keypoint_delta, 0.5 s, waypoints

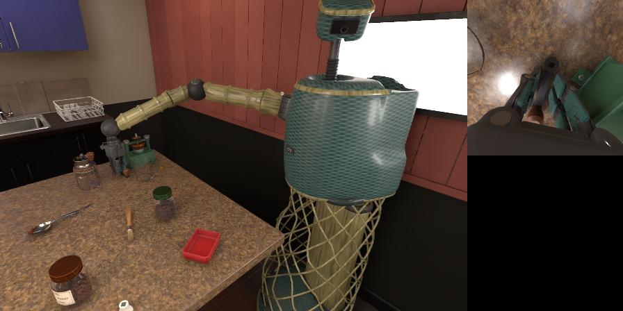R -602 615 1169, 0 100 0, 55 0 84, 28. Base. Camera 637, 0 41 91, 100 0 0

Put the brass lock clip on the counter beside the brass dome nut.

R500415500 B500500500
